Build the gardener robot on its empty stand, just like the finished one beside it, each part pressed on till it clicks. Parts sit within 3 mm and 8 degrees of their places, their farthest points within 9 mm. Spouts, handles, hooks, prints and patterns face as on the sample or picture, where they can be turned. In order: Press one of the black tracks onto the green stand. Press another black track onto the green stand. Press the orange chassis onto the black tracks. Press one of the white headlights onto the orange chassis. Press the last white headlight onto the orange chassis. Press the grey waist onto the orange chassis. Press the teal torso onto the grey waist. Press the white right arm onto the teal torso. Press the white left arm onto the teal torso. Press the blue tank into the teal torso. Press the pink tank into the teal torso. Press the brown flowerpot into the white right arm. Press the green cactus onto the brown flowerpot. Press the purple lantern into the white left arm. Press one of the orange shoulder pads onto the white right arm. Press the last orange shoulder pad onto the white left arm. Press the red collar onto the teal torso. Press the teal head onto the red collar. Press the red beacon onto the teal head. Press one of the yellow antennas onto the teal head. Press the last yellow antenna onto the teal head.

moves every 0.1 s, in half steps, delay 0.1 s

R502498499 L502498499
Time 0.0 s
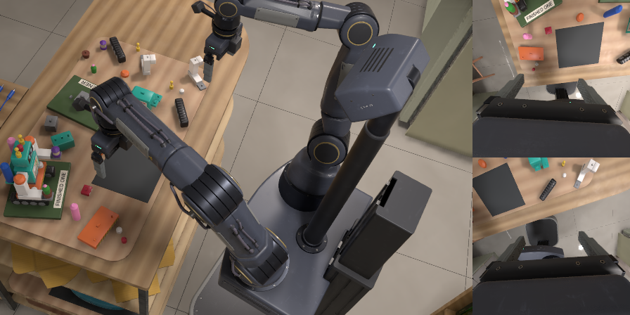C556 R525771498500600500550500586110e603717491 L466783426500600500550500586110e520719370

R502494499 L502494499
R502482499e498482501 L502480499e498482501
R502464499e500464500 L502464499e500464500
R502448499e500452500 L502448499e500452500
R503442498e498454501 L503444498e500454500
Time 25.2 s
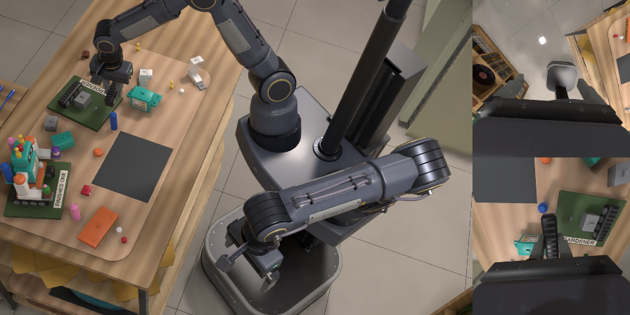C556 R449821506501600500402501522025e509712504 L543764354500600500439500579110e615700383

R451560497499524503500
R475554500501520502500
R492540501501514502500
R501520502501508502500
hold
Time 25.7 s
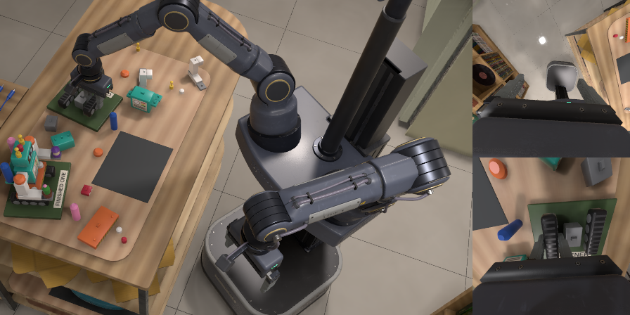C556 R436835505500600500408500540025e496725500 L543764354500600500439500579110e616700383

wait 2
R502498499
R502500499
R502506499
R502510499
R502510499
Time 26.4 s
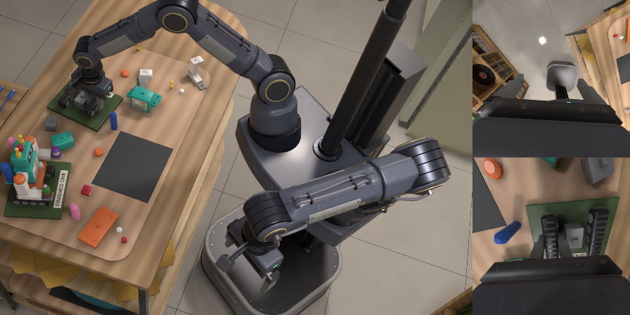C556 R437836505500600500409500541025e496726500 L543764354500600500439500579110e615700383

R502508499
R503508501
R503514501
R503522501
R503532501
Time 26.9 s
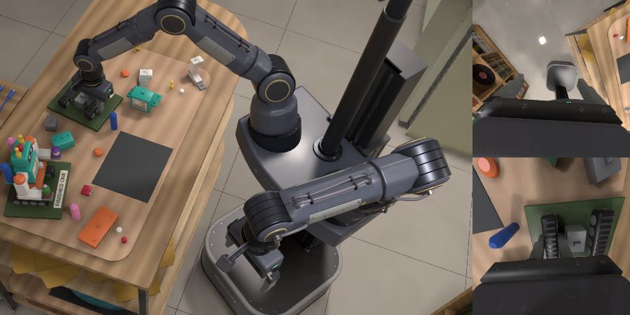C556 R437839505500600500409500541025e494728500 L543764354500600500439500579110e615700383

R503544501
R503548501499500498500
R499502503500500500500
hold
hold
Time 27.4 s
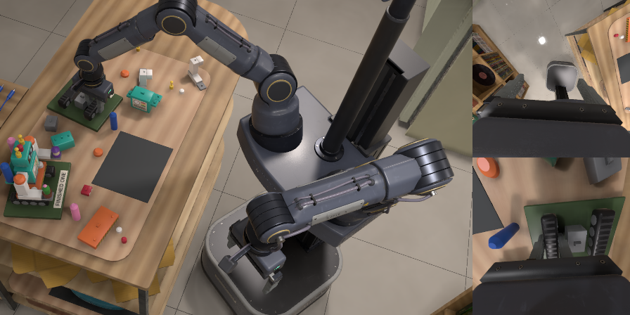C556 R437839505500600500409500541025e494728500 L543764354500600500439500579110e615700383

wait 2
R501500502
hold
R501498502
R501496502
R501494502
R501492502
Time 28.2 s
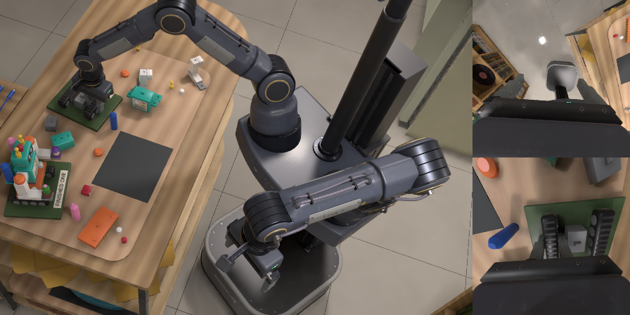C556 R436839505500600500409500541025e495728500 L543764354500600500439500579110e615700383

hold
hold
R503496501
R503500501500500500510
R503500501500500500507
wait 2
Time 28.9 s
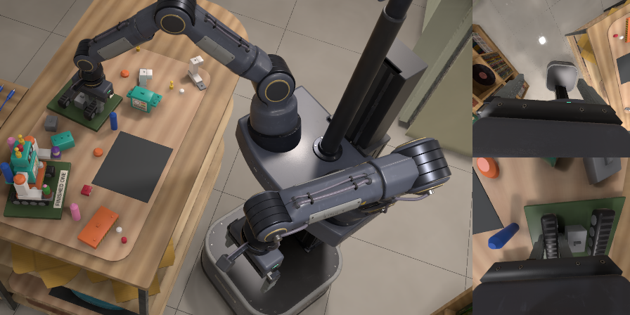C556 R436839505500600500409500541025e495728500 L543764354500600500439500579110e616700383

hold
hold
R502494499
R502476499
R502454499500500500540
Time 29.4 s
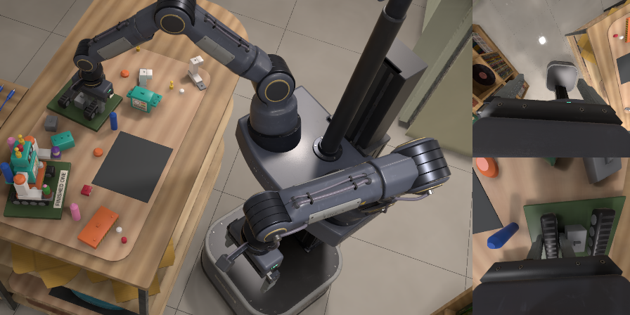C556 R436839505500600500409500541032e495728501 L543764354500600500439500579110e615700383

R506430492500500500540
R507418477500500500540
R511428444500500500536
R515444411
R519464391
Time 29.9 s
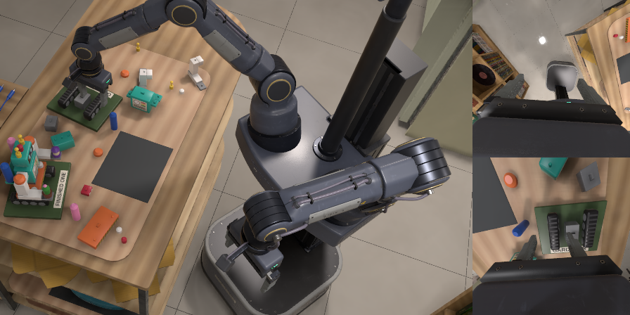C556 R437823500500600500409500542067e502719499 L543764354500600500439500579110e615700383

R520476388500502500500
R522486386
R521490384500502500500
R521494384500502500500
R521500384e504508436
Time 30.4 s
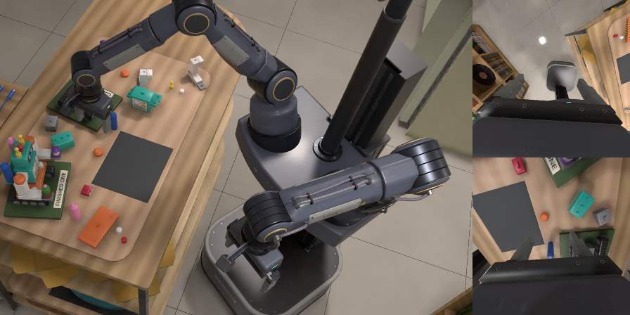C556 R442817469500600500410500543074e506716485 L543764354500600500439500579110e615700383

R523502383500502500500
R521504384
R522508386
R520510386498502501500
R520514388
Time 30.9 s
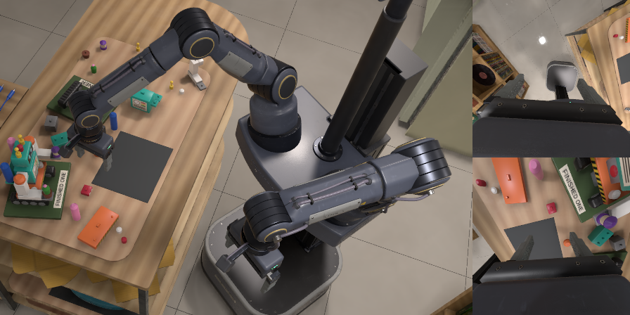C556 R447819438500600500410500544074e507720468 L543764354500600500439500579110e616700383

R520516388500502500500
R519522391
R517528398
R513542424
R510552455
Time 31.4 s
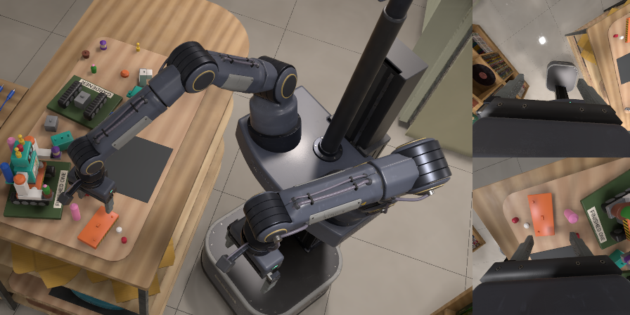C556 R451824413500600501411500545074e507729455 L543764354500600500439500579110e616700383

R505548484
R501538497
R501522502
R501508504
hold
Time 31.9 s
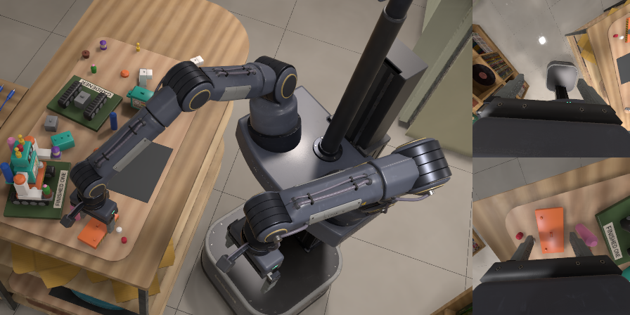C556 R453835407500600500411500545074e505737450 L543764354500600500439500579110e616700383

hold
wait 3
R501496504
hold
hold
R503500501
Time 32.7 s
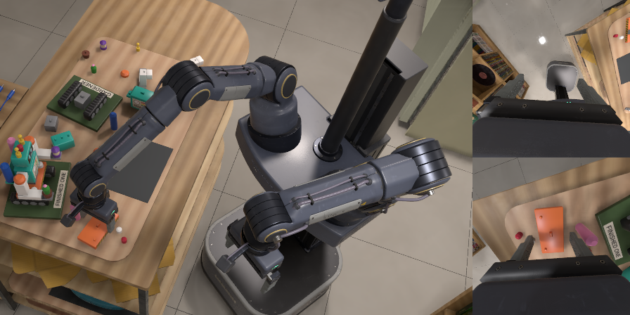C556 R452834407500600500411500545074e505736450 L543764354500600500439500579110e616700383

hold
R503504501
R501510502
R501516502
R501520502
R503522501
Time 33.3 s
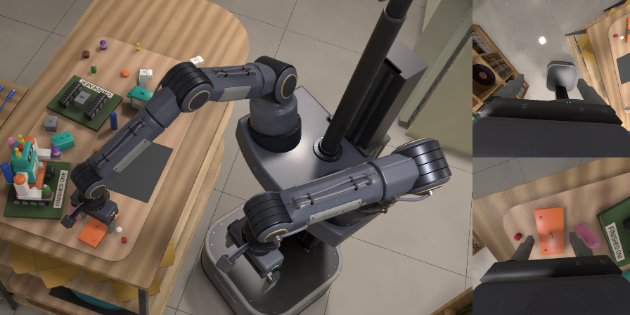C556 R452837407500600500411500545074e505738449 L543764354500600500439500579110e616700383

R503522501
R502520499
R500516500
R501508502
hold
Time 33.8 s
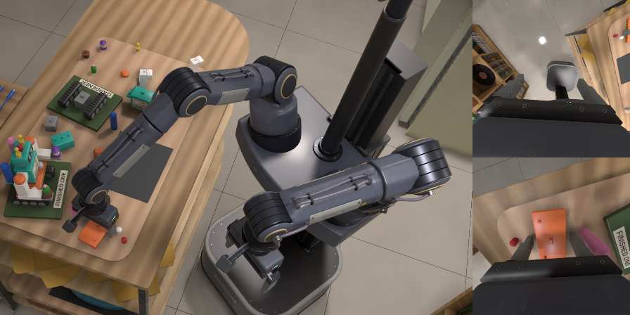C556 R453842407500600500411500545074e504741448 L543764354500600500439500579110e616700383

hold
hold
R503498501498500501460
R503500501498500501460
R501498502500500500460
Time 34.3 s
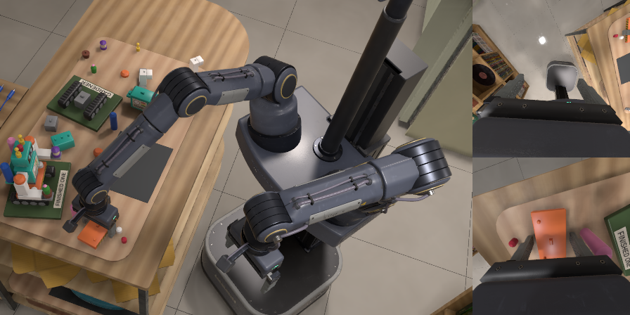C556 R453843407500600500411500545074e504741448 L543764354500600500439500579110e616700383

hold
R500498500500500500460
R503500501500500500460
R503500501500500500490
R503500501501500502490
R503500501500500500490
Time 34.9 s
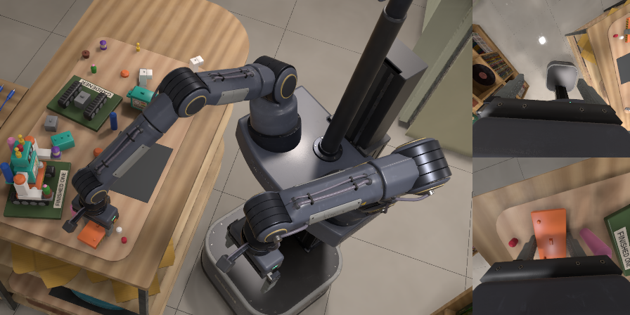C556 R453843407500600500411500545057e504741448 L543764354500600500439500579110e616700383

hold
hold
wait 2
R501478502
R501454502
R498424507501496502500
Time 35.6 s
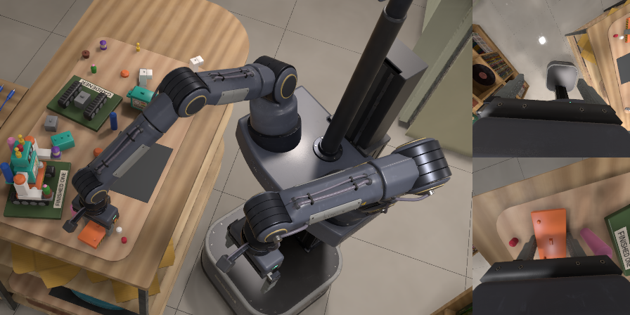C556 R453840407500600500411500545057e504739449 L543764354500600500439500579110e616700383

R496412520501490502500
R489414550500480500500e510448539
R482430580499470498500
R476450600500460500500
R473464610500454500500
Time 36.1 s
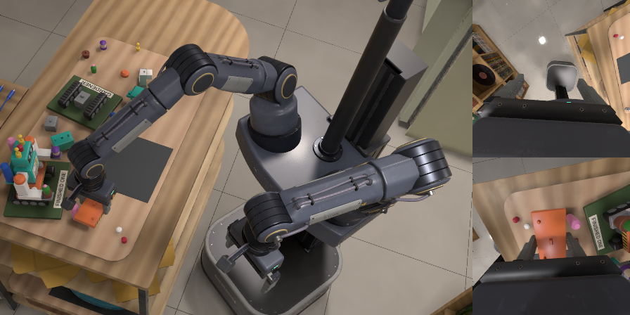C556 R450821419500600500405500530057e506725461 L543764354500600500439500579110e616700383

R472476614500452500500
R472484614500452500500
R474492614500452500500
R472494614502452499500
R473498616502452499500
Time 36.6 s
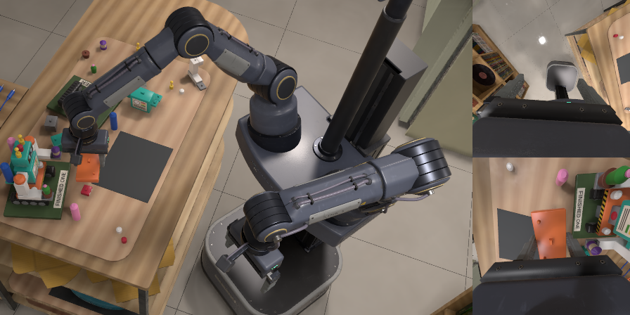C556 R443817445500600499400500491057e504720477 L543764354500600500439500579110e616700383

R473500616500452500500
R474506614500454500500
R473508616500452500500
R472510614500450500500
R470512615501450502500
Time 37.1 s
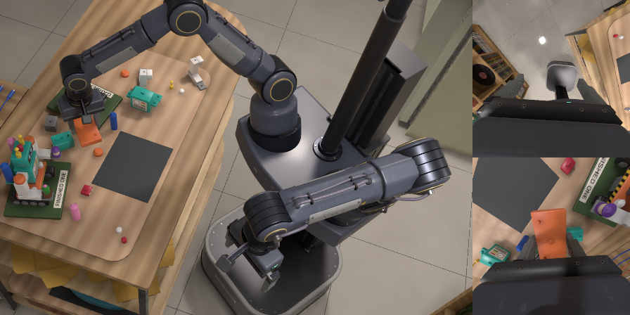C556 R435818474501600500412500452057e500721494 L543764354500600500439500579110e616700383

R473516610501452502500
R475520605500454500500
R480522593500454500500
R484522579500456500500
R487522557501462502500
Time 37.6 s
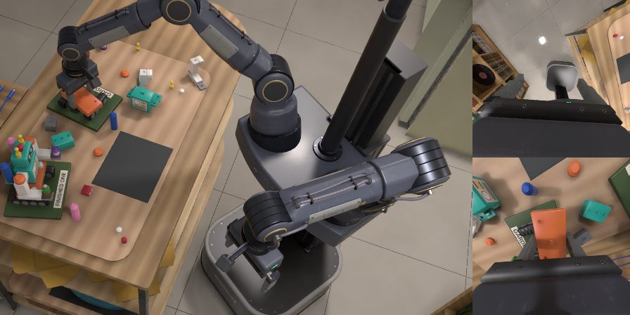C556 R428823502500600500440500420057e496727508 L543764354500600500439500579110e616700383

R494520533501472502500
R499512515
R501502504500496500500
hold
hold
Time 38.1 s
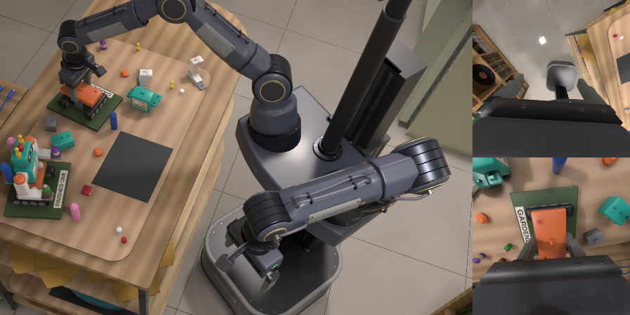C556 R426828510500600500458500409057e494731513 L543764354500600500439500579110e615700383

hold
hold
R504496499
R503496497
hold
R504498499
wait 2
R503502501500498500500
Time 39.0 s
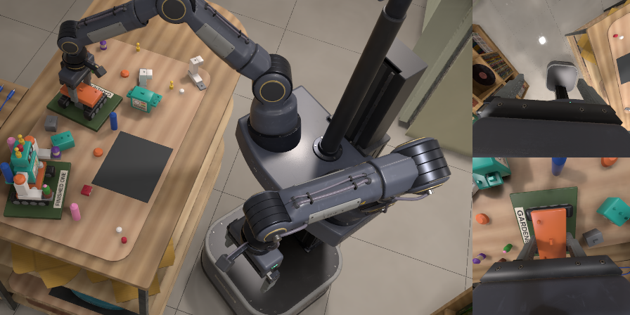C556 R426828510500600500458500409057e495730513 L543764354500600500439500579110e615700383

R502508499e494506494
R502510499e493506492
R502508499
R503508501
R504510499
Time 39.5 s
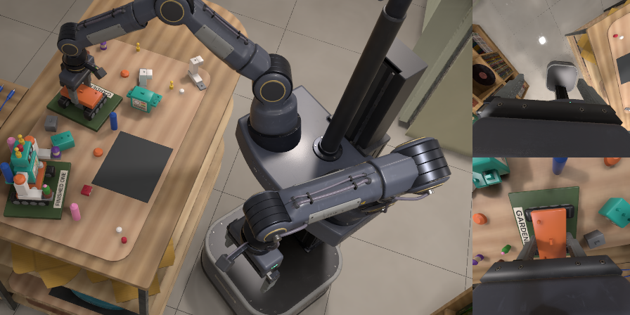C556 R426830510500600500459500409057e494731512 L543764354500600500439500579110e615700383

R504516499
R504526499
R504540499
R504550499
R504552499
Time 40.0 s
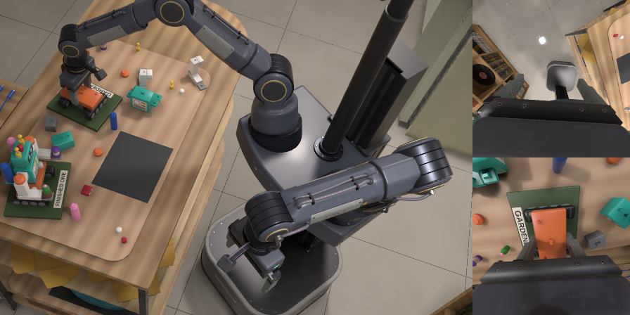C556 R426831510499600500459500409057e493732512 L543764354500600500439500579110e615700383

R499502503
hold
hold
R500502500500500500500
hold
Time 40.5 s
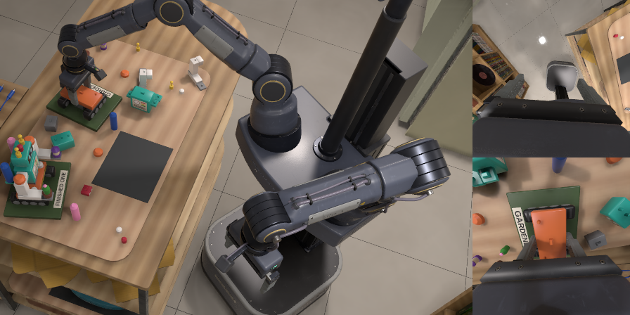C556 R426831510500600500459500409057e493732512 L543764354500600500439500579110e615700383

hold
R500498500
R502496499
hold
hold
hold
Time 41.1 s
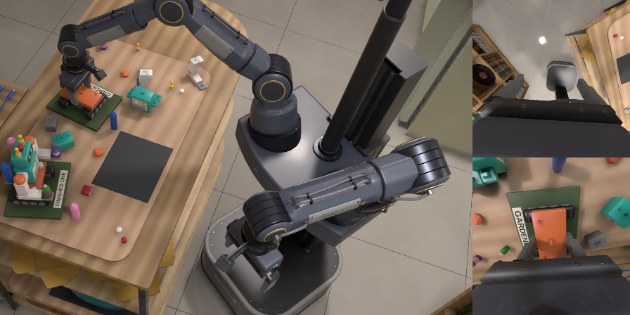C556 R426831510500600500459500409057e493732512 L543764354500600500439500579110e615700383

R502498499
R502502499500500500510
hold
hold
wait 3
R504494501
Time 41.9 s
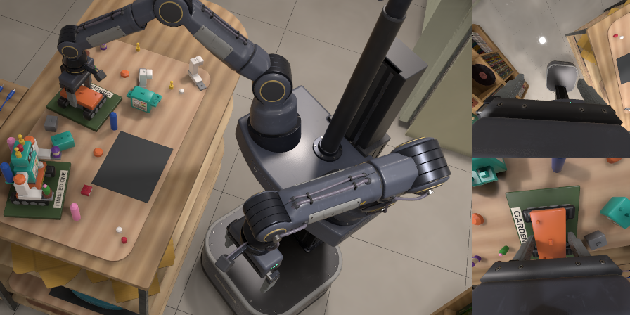C556 R425832510500600500459500409067e493732512 L543764354500600500439500579110e615700383

R503476501
R505458496500502500464
R515452468
R528460436500504500500
R538474410500506500500
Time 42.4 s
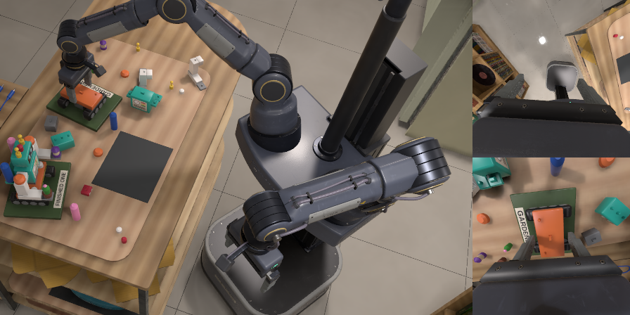C556 R427825506500600500458500409067e496727510 L543764354500600500439500579110e615700383

R542484398500508500500
R543492393500510500500
R544496391499510498500
R545500393500510500500
R546504395500510500500
